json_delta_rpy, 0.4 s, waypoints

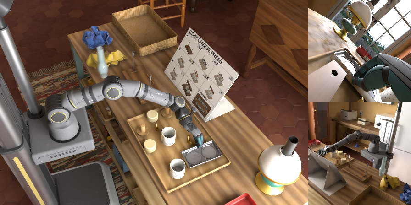R 629 -268 831, 9 -39 -91, 20 -89 40, 0, tips 14 37 103, 17 47 105, 4 45 105. Camera 149 -1021 2084, 22 63 -74, 95 -32 1

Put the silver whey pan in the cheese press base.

{"arm": {"position": {"x": 0.8, "y": 0.9, "z": 94.6}, "rotation": {"roll": -0.3, "pitch": 0.0, "yaw": 5.0}, "grip": 0.01, "thumb": {"thumb_x": 2.5, "thumb_y": 24.3, "thumb_z": -13.8}, "index": {"index_x": -0.4, "index_y": -18.8, "index_z": -9.1}, "middle": {"middle_x": 0.1, "middle_y": -11.0, "middle_z": -5.9}}}
